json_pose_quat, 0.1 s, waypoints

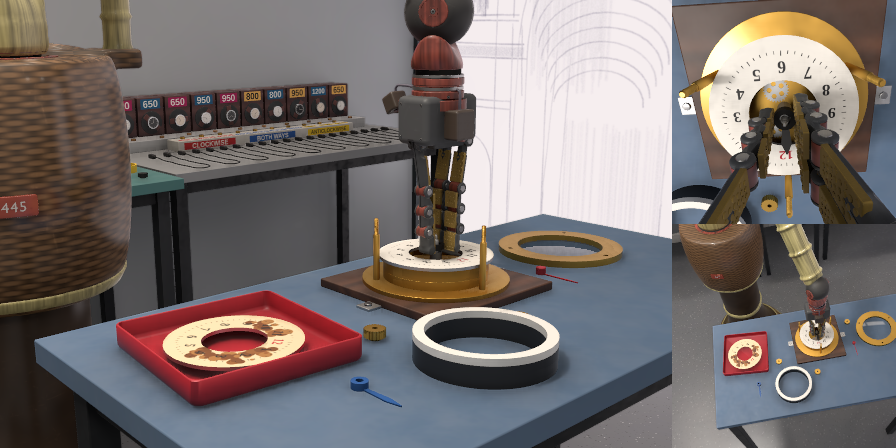R 455 486 70, 0 1 -100, -25 97 0, 18. Camera 1341 -67 334, -88 41 -23, 43 91 -1
{"arm": {"position": [0.455, 0.486, 0.070], "rotation": [0.001, -0.124, 0.992, 0.003], "gripper": 0.018}}

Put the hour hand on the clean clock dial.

{"arm": {"position": [0.456, 0.486, 0.073], "rotation": [-0.001, -0.124, 0.992, 0.002], "gripper": 0.000}}
